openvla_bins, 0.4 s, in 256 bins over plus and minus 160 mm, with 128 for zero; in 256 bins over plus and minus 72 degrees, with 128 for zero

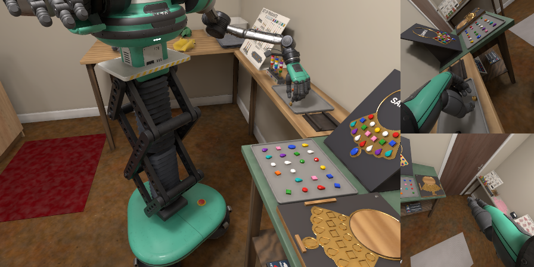R -223 -162 394, 4 83 55, 70 37 -61, 30, tips 55 104 74, 27 143 97, 5 153 102, -18 145 97, -40 123 85. L 385 -153 1098, 4 83 55, -25 -52 81, 21, tips 15 -29 124, 21 -65 126, 4 -65 125, -12 -65 122, -27 -68 110. Base. Camera 1334, -4 -84 -55

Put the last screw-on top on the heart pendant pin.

128 128 128 128 128 128 78 128 128 128 128 128 128 128 128 128 128 128 128 128 128 128 129 136 133 128 128 128 54 128 128 128 128 128 128 128 128 128 128 128 128 128 128 128 128 128 128
